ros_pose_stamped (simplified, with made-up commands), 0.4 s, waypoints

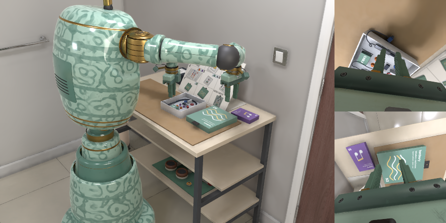R 509 -322 151, 0 -1 -100, -100 -6 0, 43. L 435 16 71, 1 0 -100, 91 41 1, 22. Base. Camera -641 -1323 844, 55 70 -45, 79 -62 -1
right_pose: {position: {x: 0.5093, y: -0.3216, z: 0.1506}, orientation: {x: 0.728, y: -0.686, z: 0.002, w: 0.003}}
right_gripper: {position: 0.0432}
left_pose: {position: {x: 0.4354, y: 0.0158, z: 0.0712}, orientation: {x: 0.545, y: 0.838, z: 0.002, w: 0.007}}
left_gripper: {position: 0.0224}
base: {forward: 0.0000, left: 0.0000, turn_left: 0.000}

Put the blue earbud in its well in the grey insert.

right_pose: {position: {x: 0.5096, y: -0.3218, z: 0.1509}, orientation: {x: 0.730, y: -0.684, z: 0.002, w: 0.003}}
left_pose: {position: {x: 0.4196, y: 0.0409, z: 0.0652}, orientation: {x: 0.699, y: 0.715, z: 0.003, w: 0.001}}
base: {forward: -0.0001, left: -0.0002, turn_left: 0.000}
